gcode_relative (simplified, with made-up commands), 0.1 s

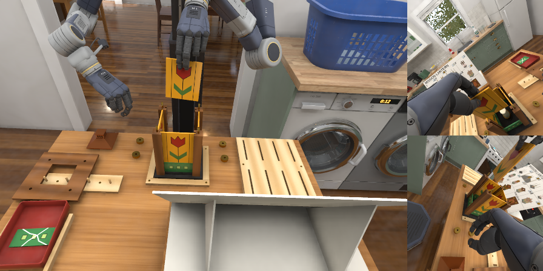R 358 -193 122, 0 0 -100, 34 94 0, 12, tips 15 33 125, 23 60 125, 6 60 125, -10 40 66, -21 39 60. L 393 12 307, 21 -6 -98, -98 5 -21, 0, tips 15 -42 124, 24 -54 126, 6 -54 125, -10 -42 56, -22 -41 51. Base. Camera 973 46 577, -74 4 -67, 0 100 6

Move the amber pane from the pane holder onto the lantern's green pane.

T2 G91 G1 X0.0 Y-1.3 Z-7.0 A0.1 B-0.1 C0.8 S0.0
